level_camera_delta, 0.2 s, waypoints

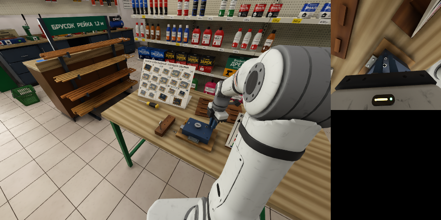R 258 488 459, 0 100 0, 20 0 -98, 15. Base. Camera 563, 0 64 77, 100 0 0

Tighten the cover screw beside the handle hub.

R500500500499440500500
